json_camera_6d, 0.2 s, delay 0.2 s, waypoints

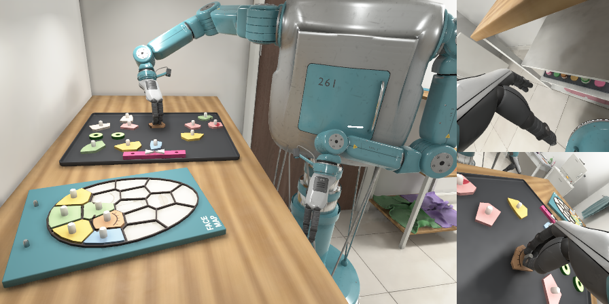R -253 -112 1048, -6 91 42, 37 41 -83, 4, tips 15 36 124, 24 55 125, 6 55 125. L 221 190 816, -2 85 53, 31 -50 81, 96, tips 15 12 123, 21 -106 124, 4 -106 125. Base. Camera 1181, 6 -91 -42
{"right": {"position": [-0.253, -0.112, 1.048], "rotation": [0.925, -0.107, 0.364, 0.375, 0.408, -0.833], "gripper": 0.004, "thumb": [0.015, 0.036, 0.124], "index": [0.024, 0.055, 0.125], "middle": [0.006, 0.055, 0.125]}, "left": {"position": [0.221, 0.190, 0.816], "rotation": [-0.949, -0.179, 0.258, 0.314, -0.496, 0.810], "gripper": 0.096, "thumb": [0.015, 0.012, 0.123], "index": [0.021, -0.106, 0.124], "middle": [0.004, -0.106, 0.125]}, "base": [0.000, 0.000, 0.000]}

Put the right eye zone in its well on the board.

{"right": {"position": [-0.270, -0.132, 0.994], "rotation": [0.926, -0.107, 0.363, 0.374, 0.411, -0.832], "gripper": 0.000, "thumb": [0.015, 0.043, 0.122], "index": [0.023, 0.051, 0.124], "middle": [0.006, 0.051, 0.124]}, "left": {"position": [0.221, 0.189, 0.817], "rotation": [-0.949, -0.180, 0.257, 0.314, -0.487, 0.815], "gripper": 0.096, "thumb": [0.015, 0.012, 0.123], "index": [0.021, -0.106, 0.124], "middle": [0.004, -0.106, 0.125]}, "base": [0.000, 0.000, 0.000]}
